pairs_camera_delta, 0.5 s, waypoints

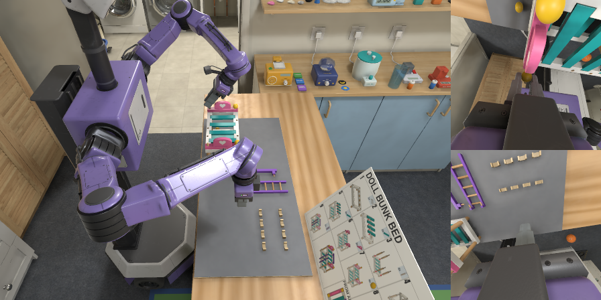R 50 158 864, 1 69 72, 1 72 -69, 0. L -70 -197 1176, -57 57 59, 0 72 -69, 20. Base. Camera 926, -1 -69 -72

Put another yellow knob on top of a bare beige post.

R: position x=+0 y=+0 z=+0 | L: position x=+0 y=+9 z=+9 grip=-20 | base forward=+0 left=+0 turn_left=+0.0
